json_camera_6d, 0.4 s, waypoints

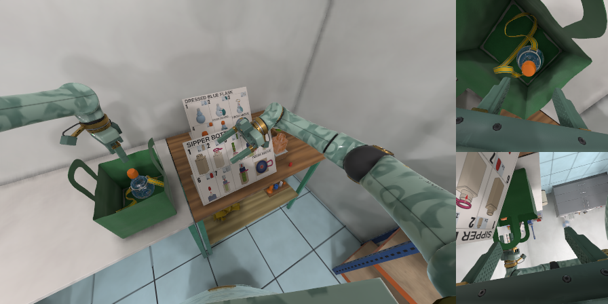R -4 -9 539, -82 57 1, 43 64 -64, 100. L -399 10 555, 0 72 70, -83 -39 39, 69. Base. Camera 1461, 0 -71 -71
{"right": {"position": [-0.004, -0.009, 0.539], "rotation": [0.371, 0.517, 0.772, 0.433, 0.639, -0.636], "gripper": 0.100}, "left": {"position": [-0.399, 0.010, 0.555], "rotation": [-0.553, 0.580, -0.598, -0.833, -0.390, 0.393], "gripper": 0.069}, "base": [0.000, 0.000, 0.000]}

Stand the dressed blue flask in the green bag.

{"right": {"position": [-0.004, -0.009, 0.538], "rotation": [0.376, 0.518, 0.768, 0.427, 0.639, -0.640], "gripper": 0.100}, "left": {"position": [-0.399, -0.053, 0.495], "rotation": [-0.553, 0.579, -0.599, -0.833, -0.387, 0.395], "gripper": 0.069}, "base": [0.000, 0.000, 0.000]}
